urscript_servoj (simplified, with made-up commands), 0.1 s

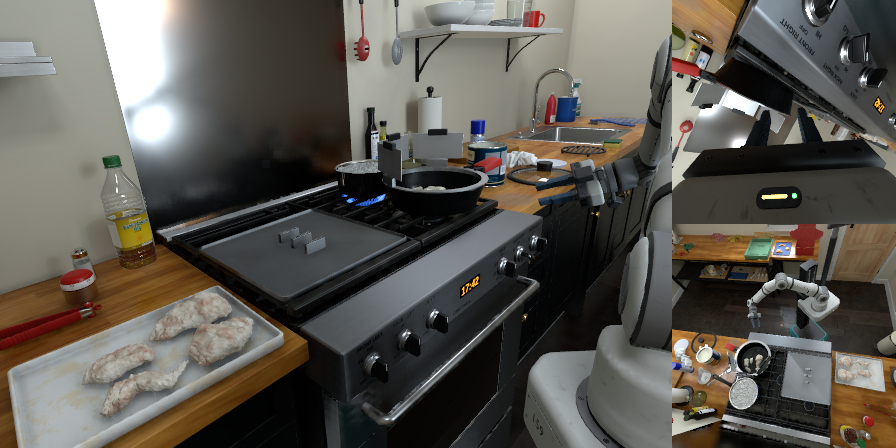R joints 122 55 76 70 83 14, -91 -638 1011, 87 -38 -33, 16 83 -53, 38. Torso joints 536. Base. Camera 387 345 1331, 5 -93 -35, -100 -2 -7
servoj([2.1263, 0.9662, 1.3337, 1.2280, 1.4532, 0.2447])
rq_move(166)
set_torso([0.536])
set_base([0.000, 0.000, 0.0000])

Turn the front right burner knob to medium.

servoj([2.1949, 1.0244, 1.4009, 1.3572, 1.4704, 0.3403])
set_base([0.000, 0.000, -0.0005])
